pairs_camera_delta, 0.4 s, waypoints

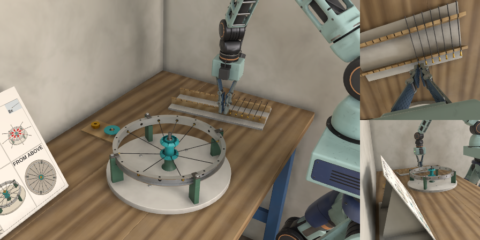R 153 -44 1447, -3 86 51, 93 22 -31, 5. Base. Camera 752, 3 -86 -51

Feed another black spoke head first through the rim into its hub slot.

position x=-69 y=-42 z=-28 rotation rx=+1.8 ry=+17.2 rz=+13.3 grip=-5 | base forward=+0 left=+0 turn_left=+0.0
